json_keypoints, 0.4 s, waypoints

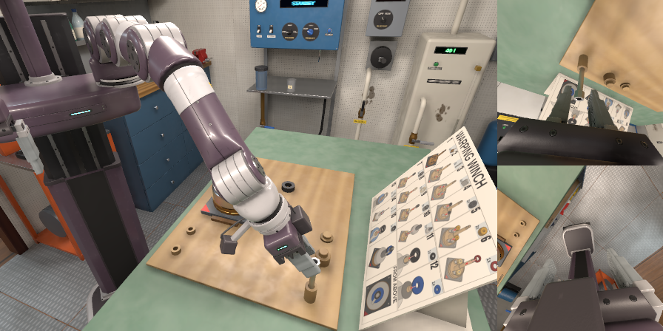R 344 -68 292, 0 0 -100, 0 -100 0, 94. L 667 363 128, 25 46 -85, -88 48 0, 32. Base. Camera 910 112 548, -74 41 -53, 50 87 -3
{"right": {"points": [343.9, -67.5, 412.1, 343.6, -10.7, 292.1, 343.6, -124.7, 292.2]}, "left": {"points": [636.6, 307.2, 230.2, 643.7, 375.1, 128.2, 689.5, 350.2, 128.1]}, "base": [0.0, 0.0, 0.000]}

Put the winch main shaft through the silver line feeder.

{"left": {"points": [636.2, 307.0, 229.7, 657.5, 367.2, 127.6, 675.2, 357.6, 127.6]}}
